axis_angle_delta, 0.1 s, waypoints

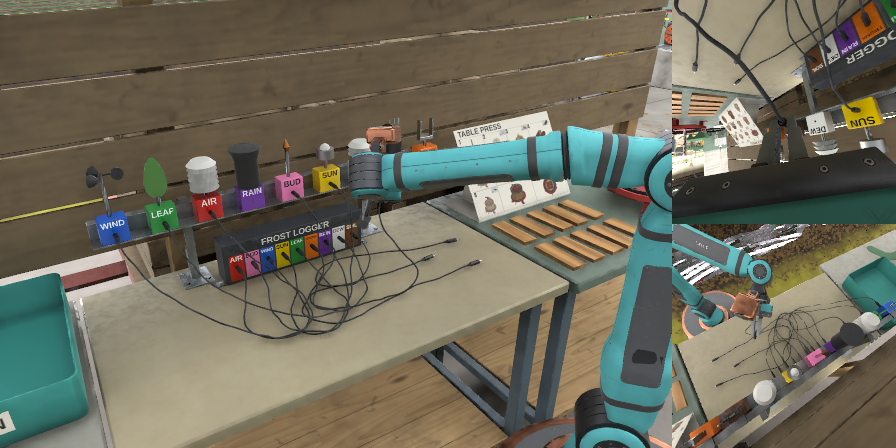R 623 193 241, 58 -58 -57, 70 71 -1, 11. Camera -346 925 768, 76 -47 -44, -54 -84 -4

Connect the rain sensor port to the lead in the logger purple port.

position: 1.4 4.6 0.4; rotation: 0.10 -0.06 0.99 5.7; gripper: 0.0
